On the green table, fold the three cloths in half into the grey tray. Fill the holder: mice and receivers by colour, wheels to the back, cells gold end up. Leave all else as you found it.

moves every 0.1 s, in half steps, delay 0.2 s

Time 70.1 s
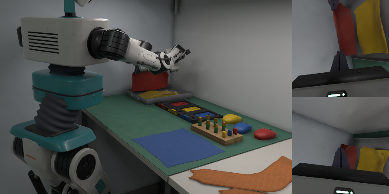C516 R527584698480552583528585454002e512553572 L485584673483559579531579448002e425522633

R495520511505500503500 L495518511
R500522502 L498522502502500502500
R505520491500500498500 L505520491500500500500
R510516483498500498500 L512516482496500499500
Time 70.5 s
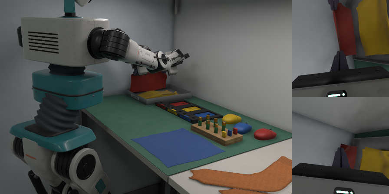C516 R526587701479547586525587458002e509552575 L483587676482555582529582452002e426525633

R513514478495500497500 L513514478494500497500
R513516478494500497500 L513514478495500497500
R513514480494500497500 L513514480495500497500
R515512478494500497500 L513512478494500497500
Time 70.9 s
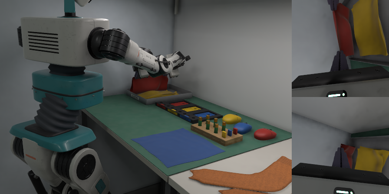C516 R528591697480550584527585456002e511556572 L486591672482557580530581449002e428528631

R513512478495500497500 L513512478493500495500e505496493
R511514478495500497500 L513512478493500495500
R513514478494500497500 L513514478494500497500
R513514480493500495500 L511516478494500497500
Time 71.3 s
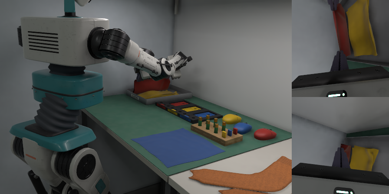C516 R531594692482554582529583452002e513559569 L489594667484561578533577446002e429528629

R513518480493500495500 L511516480493500495500
R511518480494500497500 L511518480493500495500
R512518482494500497500 L512520482494500497500
R512520482494500497500 L512520482494500497500
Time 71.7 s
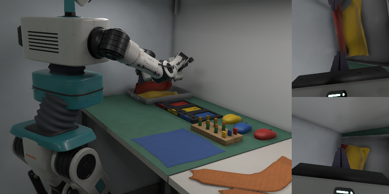C516 R534597688483559579532579448002e515561566 L491597663486565574535573442002e430530627

R510520483494500497500 L510520483494500497500
R510520483493500495500 L510520483493500495500
R512520482493500495500 L512520482493500495500
R512520484494500497500 L512520482494502497500
